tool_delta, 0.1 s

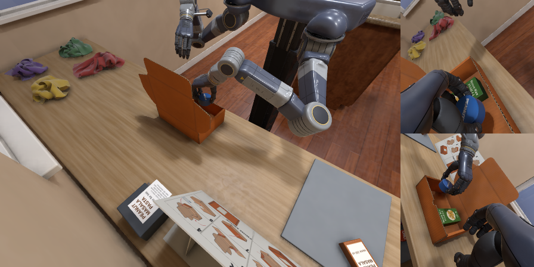R -75 438 817, -16 95 -26, 3 -26 -96, 42, tips 15 19 124, 21 75 125, 4 75 125, -13 75 121, -27 78 109. L 9 507 591, -1 100 0, 76 0 -65, 46, tips 15 -13 125, 21 -73 126, 4 -75 126, -13 -67 121, -27 -70 109. Base. Camera 638, -2 79 61, 100 2 0

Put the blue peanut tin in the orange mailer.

R500500500500500500499t500500500m500500500r500500500l500500500 L500501507500500501485t501481498i499510498m500507499r500501500l500500500 B500500500
